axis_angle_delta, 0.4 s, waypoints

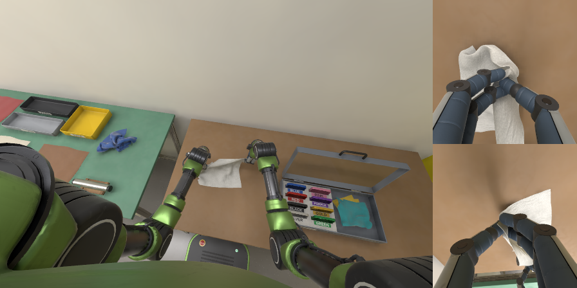R 560 -73 977, 0 19 -98, -100 3 0, 0, tips 0 -5 146, 12 1 146, -12 6 148. L 507 164 918, 0 0 -100, 100 6 0, 0, tips 0 1 144, 12 -8 146, -12 0 145. Base. Camera 101 13 1825, 52 10 -85, 19 -98 0

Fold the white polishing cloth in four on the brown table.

right position: 4.1 -0.1 -4.1; rotation: 0.81 -0.53 0.26 0.4; thumb: 0.0 3.2 -2.1; index: 0.0 -2.2 -1.3; middle: 0.0 -2.7 -1.6
left position: 2.8 0.1 -2.7; rotation: 0.61 -0.76 -0.24 0.2; thumb: 0.0 -2.4 -1.7; index: 0.0 2.3 -1.2; middle: 0.0 1.8 -1.1
base: 0.0 0.1 0.0
